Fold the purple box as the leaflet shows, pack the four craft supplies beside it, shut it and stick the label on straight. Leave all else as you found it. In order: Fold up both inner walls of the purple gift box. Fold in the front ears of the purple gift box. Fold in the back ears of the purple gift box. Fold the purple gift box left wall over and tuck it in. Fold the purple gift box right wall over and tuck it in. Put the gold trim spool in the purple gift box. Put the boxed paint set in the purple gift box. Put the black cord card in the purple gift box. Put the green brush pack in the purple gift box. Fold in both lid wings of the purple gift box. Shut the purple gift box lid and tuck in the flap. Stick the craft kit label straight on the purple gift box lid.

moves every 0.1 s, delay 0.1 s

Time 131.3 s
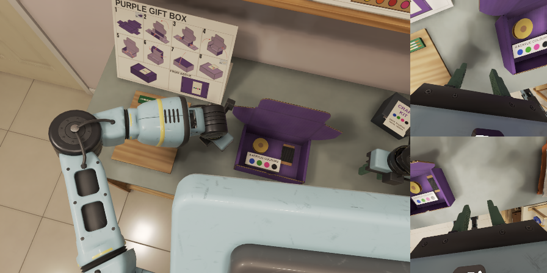C571 R616694289500600500596500474040e655622225 L507716323508599512566503425053e435639296

L451510540498528504500e482505491
L453512543497529504500e492507496
L454512544498529504500e499508500
L455510545498529504500
L455510544498530504500
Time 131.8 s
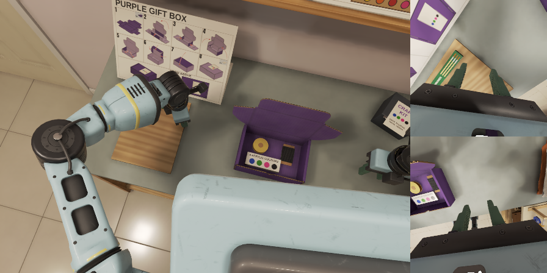C571 R616694289500600500596500474040e655622226 L480722346505600504519503402053e425642292

L457510543498529504500
L464509536499524503500
L474507527500518502500
L486504514500510502500
L496501505
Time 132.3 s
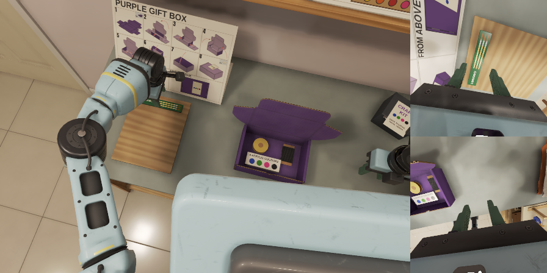C571 R616694289500600500596500474040e655622225 L461726365501600500476500403053e434650295

hold
hold
hold
hold
L500512499500500500495
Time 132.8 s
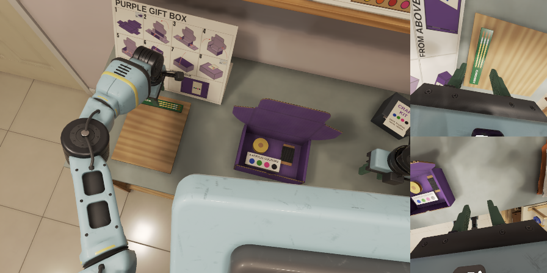C571 R616694289500600500596500474040e655622225 L460726365500600500475500403053e435650296

L499525498
L498529498e507513501
L499525500e508511501
L500519500e507510501
L500514499
